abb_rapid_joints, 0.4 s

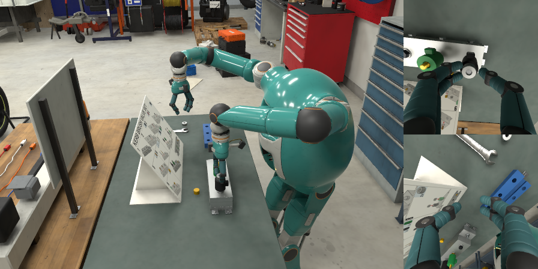R joints 81 80 -52 110 -78 100 29, 419 -297 178, 0 1 -100, -93 -37 0, 34, tips 0 -26 145, 12 25 147, -12 25 147. L joints 111 69 -93 114 -73 77 142, 415 181 134, 0 -1 -100, 23 97 -1, 29, tips 0 23 146, 12 -23 146, -12 -22 146. Torso joints 477. Base. Camera 755 1065 830, -26 -83 -49, -95 32 -4
T_ROB_R: MoveAbsJ [81.0,80.2,-51.5,109.9,-78.4,100.4,28.5], vmax, fine, tool0;
T_ROB_R: g_MoveTo 33.8;
T_ROB_R: Set_thumb [0.0,-26.3,145.2];
T_ROB_R: Set_index [11.5,24.6,146.9];
T_ROB_R: Set_middle [-11.5,24.6,146.7];
T_ROB_L: MoveAbsJ [111.1,68.9,-92.8,114.1,-73.4,77.0,141.7], vmax, fine, tool0;
T_ROB_L: g_MoveTo 28.8;
T_ROB_L: Set_thumb [0.0,23.4,145.5];
T_ROB_L: Set_index [11.5,-22.6,146.4];
T_ROB_L: Set_middle [-11.5,-22.2,146.3];
Set_torso [477.2];
Set_base [0.0,0.0,0.0];

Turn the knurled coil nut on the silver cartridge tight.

T_ROB_R: g_MoveTo 33.5;
T_ROB_R: Set_thumb [0.0,-26.4,145.6];
T_ROB_R: Set_index [11.5,24.7,146.8];
T_ROB_R: Set_middle [-11.5,23.9,146.8];
T_ROB_L: MoveAbsJ [111.2,68.8,-92.8,114.3,-73.6,76.9,142.7], vmax, fine, tool0;
T_ROB_L: g_MoveTo 19.9;
T_ROB_L: Set_thumb [0.0,17.4,145.5];
T_ROB_L: Set_index [11.5,-16.6,146.4];
T_ROB_L: Set_middle [-11.5,-17.2,146.3];
Set_base [0.0,-0.1,0.0];
